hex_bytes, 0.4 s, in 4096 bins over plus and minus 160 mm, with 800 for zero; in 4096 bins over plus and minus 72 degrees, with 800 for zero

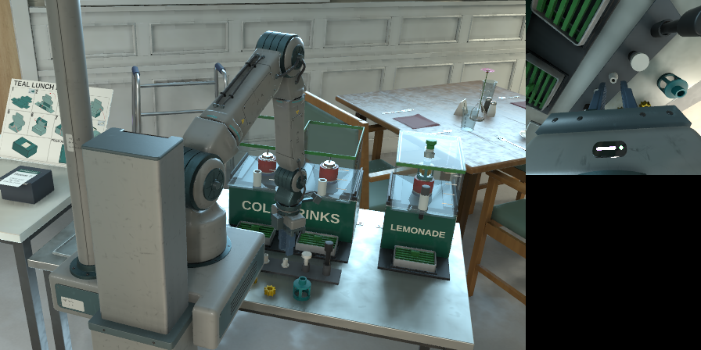R 92 851 1350, -1 100 1, 49 1 -87, 26. Base. Camera 1620, 1 42 91, 100 -3 0

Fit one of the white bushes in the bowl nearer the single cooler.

7FF808988800800800C37800800800
